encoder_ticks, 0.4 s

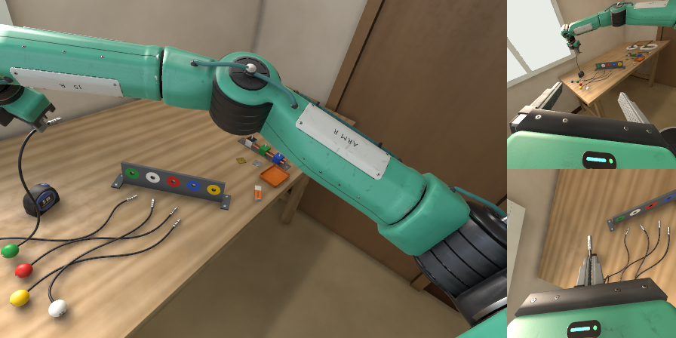R joints 110 41 -125 38 -94 89 113, 725 -672 274, -6 -50 -87, -87 46 -20, 3. L joints 45 23 -19 109 -81 72 -56, 568 50 340, 6 -98 -17, -91 2 -42, 110. Torso joints 596. Camera 500 -113 642, -32 -71 -63, -95 25 20
3302,2510,623,2476,980,3061,3337,3,2558,2312,1833,3286,1127,2871,1410,110,596

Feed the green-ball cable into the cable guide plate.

3304,2601,646,2627,903,3001,3431,0,2557,2312,1833,3287,1126,2870,1410,110,596
